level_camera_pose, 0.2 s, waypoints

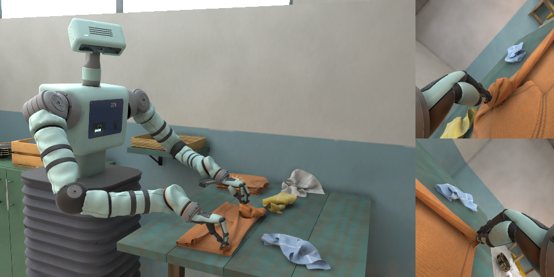R 60 488 1077, 42 88 -19, 81 -47 -36, 0, tips 14 36 104, 19 45 106, 3 38 105. L 147 469 1384, 40 88 -24, -76 47 45, 0, tips 9 -43 103, 17 -33 102, 3 -43 106. Base. Camera 1324, 0 16 99, 100 -3 0
R515622519542588481581453464000t500500500i500500500m500500500 L537617596540588476424547545000t500500500i500500500m500500500 B500500500

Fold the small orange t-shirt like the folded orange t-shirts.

R514623520545587479579450465000t504536476i495470483m502487492 L536620597543587474426550546000t509468478i497518488m502517490
